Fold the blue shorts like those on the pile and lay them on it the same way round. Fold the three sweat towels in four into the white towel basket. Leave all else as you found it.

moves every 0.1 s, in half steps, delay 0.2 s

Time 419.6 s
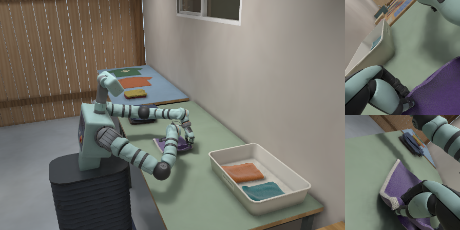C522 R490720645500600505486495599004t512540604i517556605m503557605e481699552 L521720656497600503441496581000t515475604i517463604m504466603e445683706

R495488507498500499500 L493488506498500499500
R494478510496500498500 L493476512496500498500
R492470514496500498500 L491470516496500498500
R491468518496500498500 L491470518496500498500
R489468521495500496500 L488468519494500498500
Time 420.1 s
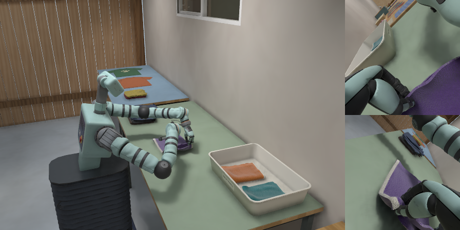C522 R490718646500600503486497599004t512540604i517556605m503557605e482697554 L521718657497600501441497581000t515475604i517463604m504466603e445682708

R488468523494500498500 L487468523494500498500
R488470525494500498500 L487470527494500498500
R486472529496500498500 L485472531494500498500
R486476535496500498500 L484476534494500498500
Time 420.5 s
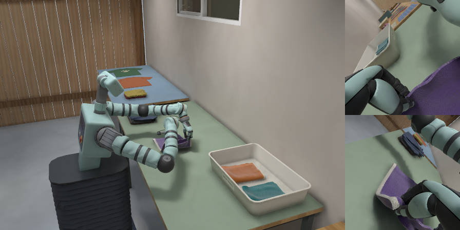C522 R488712650502600500486501599004t512540604i517556605m503557605e486691559 L519712661499600498441501581000t515475604i517463604m504466603e443681714

R484478539494500498500 L482478538494500498500
R480480544494500498500e512488557 L480480544494500498500
R479482547494500498500 L479482547494500498500
R480488548495500496500 L480488548494500500500
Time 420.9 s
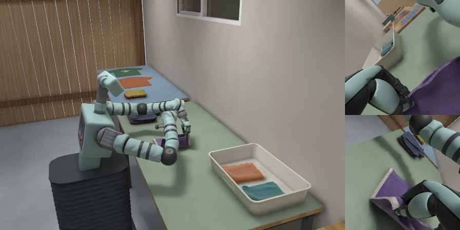C522 R485707658503600496486505599004t512540604i517555605m503557605e490686568 L516707669501600494441505581000t515475604i518463604m504466603e440682721

R480492548493500495500 L480492548494500500500
R480498548493500497500 L479500547493500497500
R480504548493500497500 L479506547493500497500
R479512546493498497500 L481510546493500497500
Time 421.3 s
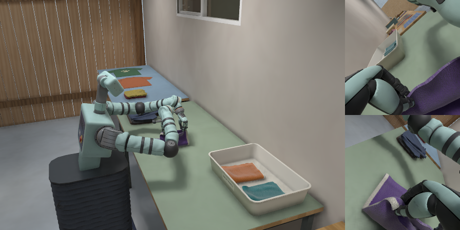C522 R481705668506599491486510599004t512539604i517555605m503557605e491682581 L512704679502599489441510580000t515475604i518463604m504466603e434683730

R481514542493498497500 L482514544493500497500
R482516538493498495500 L482516540493498497500
R483518536495500496500 L482518538493498497500
R485520533494500498500 L484520534493500497500
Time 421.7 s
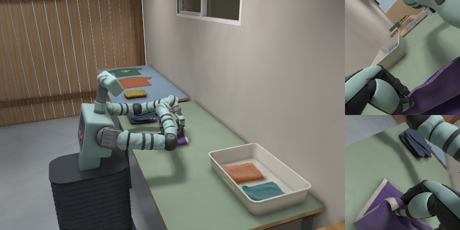C522 R477707678508599485486516598004t512539604i517555605m503556605e490680594 L508707690505598483441516579000t515475604i518463604m504466603e427688737

R486522529494500498500 L486522529494500498500
R488522525496500498500e486518535 L488524525496500500500
R488524523497498497500 L488524523496500498500
R490524520497498497500 L489524521496500498500
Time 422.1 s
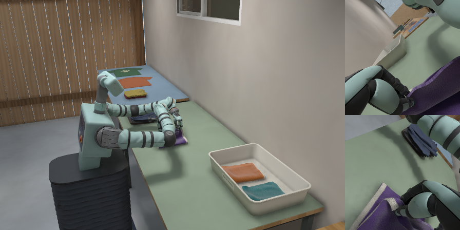C522 R474713686510597480486522597004t512539605i517555605m503556605e488681603 L505712698507597478441522578000t515475604i518462604m504466603e421693741

R491522516496500498500 L491522518496500498500
R493520512496500498500 L492518514496500498500
R494516510 L494516510
R496508505 L496508505
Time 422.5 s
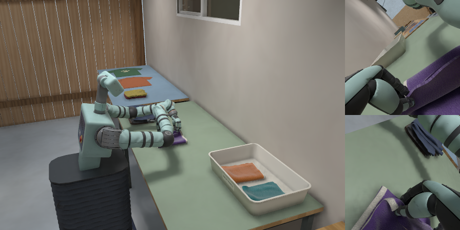C522 R472718691511597477486525596004t512539605i517555605m503556605e485684609 L503718703508596475441525577000t515475604i518462604m504466603e417698742

L498502499500498500500
R499496497
L497496497
hold
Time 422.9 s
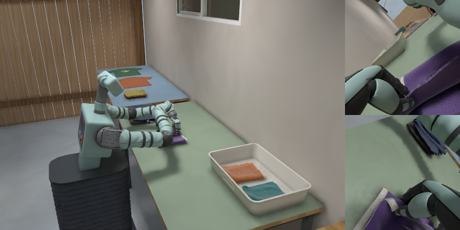C522 R471721693512596476485526596004t512539605i517555605m503556605e484685611 L502721705509596474441527576000t515475604i518462604m504466603e416699743

hold
hold
R500496496 L500496496
R500496494 L502496494
L500496494
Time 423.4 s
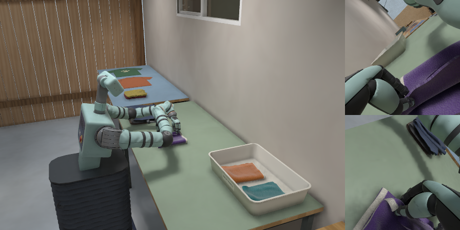C522 R471721693512596476485526596004t512539605i517555605m503556605e484685611 L502721705509596474441526576000t515475604i518462604m504466603e415699743

R499496497498500499500
hold
hold
R499500497t505528485i500481493m501491497 L498498499t501474490i497517490m500504497
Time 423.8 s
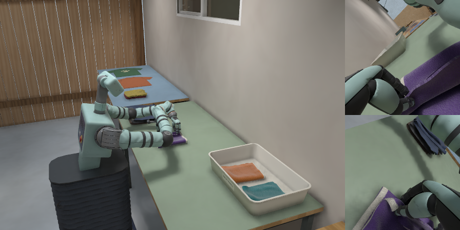C522 R472721692512596475486526595004t512539605i517555605m503556605e484685610 L502721704509596474441526576000t515475604i518462604m504466603e416699742

Rt502511495i500492498m500499499 L497500501t500487496i500502498m499491501
R498500499t501481501i501511500m500513500 L497500501t498510501i501477503m499470503
R496502498t501466500i501521500m500519500 L497500501t498523501i500467502m499460503
Rt501465499i501523499m500518500 Lt498527501i499464500m500468501
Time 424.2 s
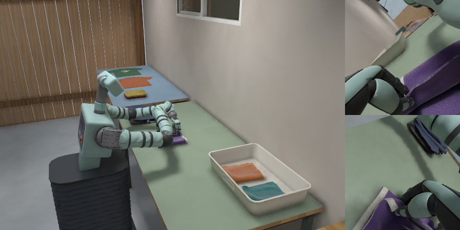C522 R472721693512596475486526595005t512538605i517555605m504557605e484685610 L502721705509596474441526576000t515473604i518460605m504462604e416700742

R499498497t500473498i500515499m500511500 Lt499518500i499477498m500484499
Rt500488499i500505500 Li499490498m500493498
Rt500496499
Lm500498500
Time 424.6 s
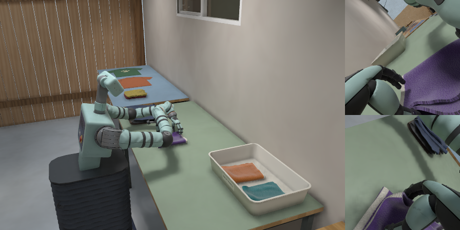C522 R471722693512596475486526595060t513504604i518577605m503575605e484685611 L502722705509596474441527576059t513497605i518425605m503427606e415700742

Rt500501500i500499500
Lt500499500
R498496499502500501500
R496496505506500502500 L496496505506500502500
R493496512511500505500 L492496514511500505500
R491496518516500504500 L490496520516500504500
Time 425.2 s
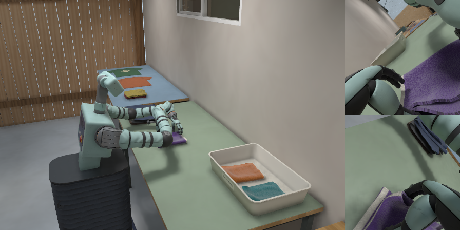C522 R471722693512596476485526595061t513502604i518576605m503576605e484685611 L502722705509596474441527576061t513498604i517424605m503424605e415700742

R490496520517500505500 L489496521517500505500
R489496521519500508500 L489496521519500508500
R489494521520500508500 L490494520520500508500
R490490520523500507500 L490488520520500508500
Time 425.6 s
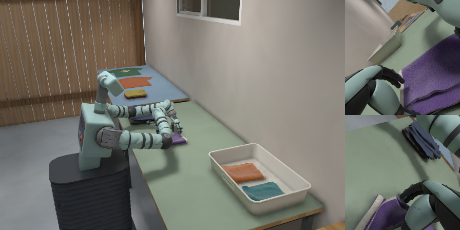C522 R470722697508599486485516598061t513503604i518576605m503576605e483689610 L500722710505599484440516578061t513497604i517424605m503424605e415696745

R491484518523500507500 L490482520520500508500
R493478512519500508500 L493478512519500508500
R496474505513500505500 L496472505515500506500
R498466499 L498464499
